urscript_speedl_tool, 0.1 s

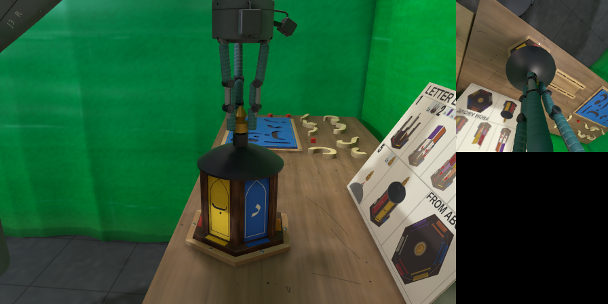R 22 159 604, -1 100 -2, -93 0 37, 27. Base. Camera 383, 0 34 94, 100 0 0

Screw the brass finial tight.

speedl(in_tool([0.000, 0.000, 0.000, -0.05, 0.00, 2.14]), a=5)
rq_move(214)
set_base([0.000, 0.000, 0.00])
